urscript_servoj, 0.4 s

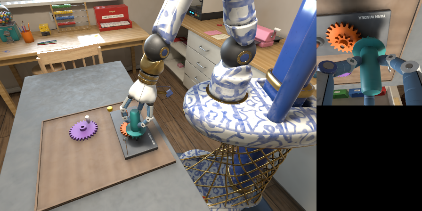R joints -5 13 18 139 -14 10 -44, 410 147 131, 30 15 -94, 16 97 21, 30, tips 0 -23 146, 21 12 146, -19 11 145. Torso joints 527. Base. Camera 335 614 570, -1 -78 -63, -100 0 0
servoj([-0.0885, 0.2260, 0.3087, 2.4225, -0.2361, 0.1675, -0.7707])
rq_move(201)
set_thumb([0.000, -0.023, 0.146])
set_index([0.021, 0.012, 0.146])
set_middle([-0.019, 0.011, 0.145])
set_torso([0.527])
set_base([0.000, 0.000, 0.0000])

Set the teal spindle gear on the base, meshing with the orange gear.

servoj([-0.1150, 0.2417, 0.2803, 2.4256, -0.2565, 0.1474, -0.7517])
rq_move(227)
set_thumb([0.000, 0.003, 0.132])
set_index([-0.010, -0.006, 0.125])
set_middle([0.010, -0.005, 0.126])
